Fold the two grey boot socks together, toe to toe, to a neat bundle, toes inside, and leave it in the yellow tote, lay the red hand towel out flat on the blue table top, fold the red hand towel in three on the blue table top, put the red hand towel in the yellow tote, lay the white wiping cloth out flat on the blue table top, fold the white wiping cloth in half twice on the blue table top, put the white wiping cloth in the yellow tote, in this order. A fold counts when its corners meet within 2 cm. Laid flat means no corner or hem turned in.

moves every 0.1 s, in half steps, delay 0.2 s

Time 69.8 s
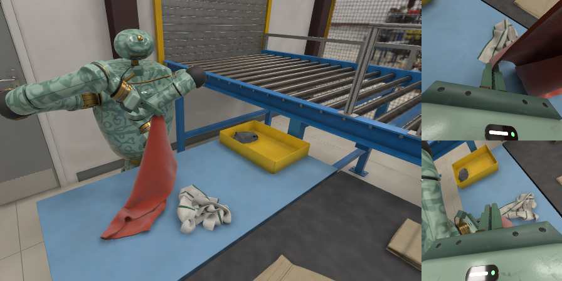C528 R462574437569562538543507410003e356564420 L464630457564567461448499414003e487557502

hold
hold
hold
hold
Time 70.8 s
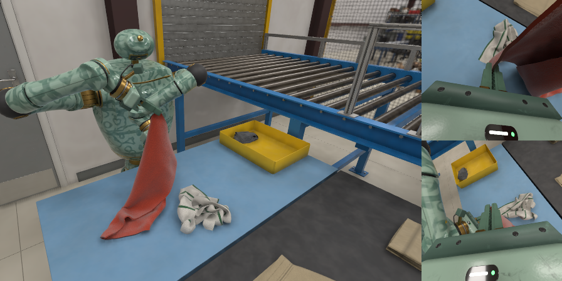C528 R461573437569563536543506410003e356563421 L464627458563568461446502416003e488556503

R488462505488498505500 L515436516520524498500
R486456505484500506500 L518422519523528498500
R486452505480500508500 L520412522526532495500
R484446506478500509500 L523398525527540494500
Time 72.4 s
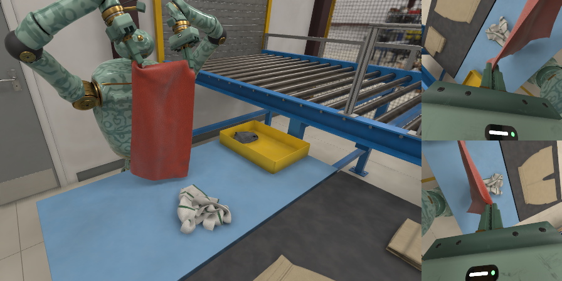C528 R447534444545588488551463422003e362525441 L484543477522588457422542547003e509520557

R494488505488500505500e508490512 L511458509504528496500e500502497
R494490503491500505500e507494507 L507472505504520496500e499500496
R496494501493500504500e506496503 L504480504503512497500
hold
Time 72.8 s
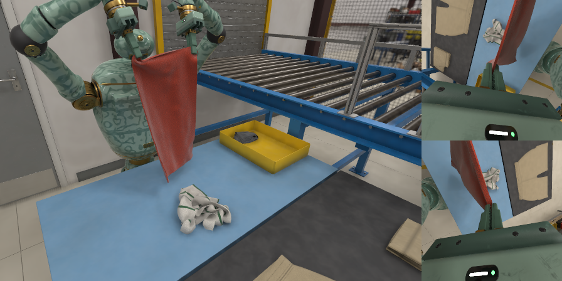C528 R446531446541589480554459427003e364521444 L487532479514589457437541566003e508519559

R496500498
L503500503499500499500
hold
hold
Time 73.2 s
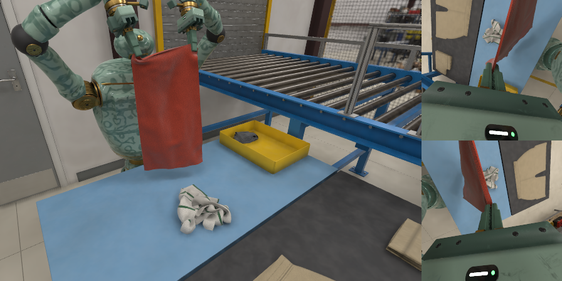C528 R446530447540589478554458428003e365521445 L487531479513589457440541569003e507518559

hold
B500503500
B501511500
B501523500
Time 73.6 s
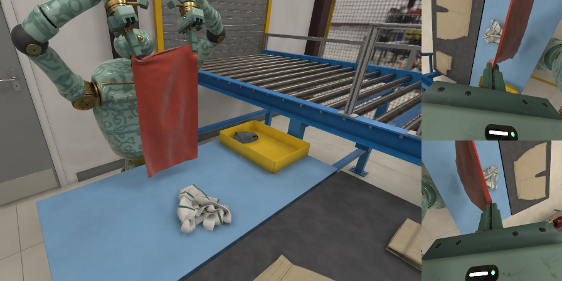C528 R446530447540589478554458428003e365521445 L487531479513589457441542569003e507518559

B502534500
B503542500
B503549500
B503552500
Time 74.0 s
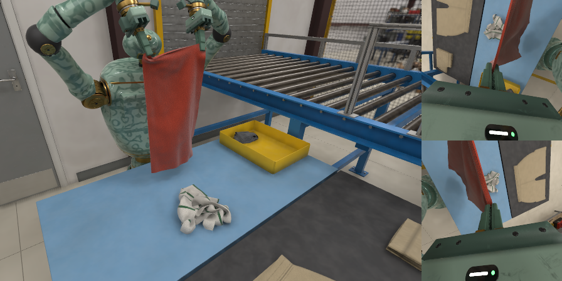C528 R455530454540589478554457428003e372521450 L497531486513589457441542569003e515518565

B503552500
B502550500
B502544500
B502535500
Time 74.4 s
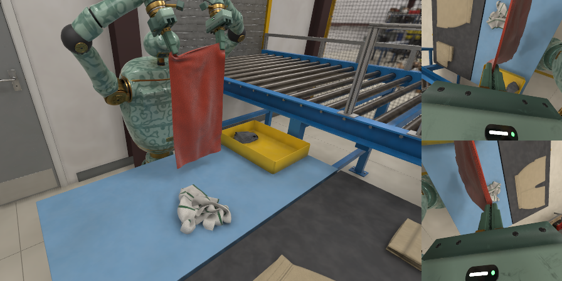C528 R474530467540589478554458428003e391521463 L516531500513589457440542569003e533518578

R492502494 B502525500
B501513500
hold
hold
